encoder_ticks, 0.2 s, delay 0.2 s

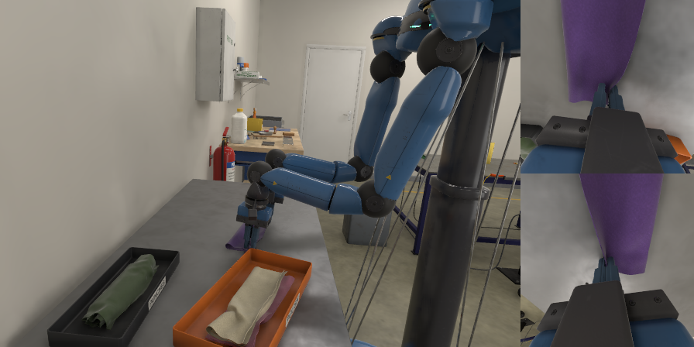R joints -14 2 99 -1 -98 -72, 454 -129 15, 7 -1 -100, 99 -8 7, 4. L joints -17 10 90 -1 -95 -84, 495 89 14, 8 -1 -100, -98 19 -8, 10. Torso joints 756. Base. Camera 414 1003 469, 7 -97 -24, -100 -8 5
1892,2076,3177,2033,931,1233,4,1850,2159,3073,2040,964,1096,10,756,0,0,2048

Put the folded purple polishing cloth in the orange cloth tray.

1893,2078,3168,2034,933,1232,5,1853,2166,3058,2041,972,1094,5,755,0,0,2048
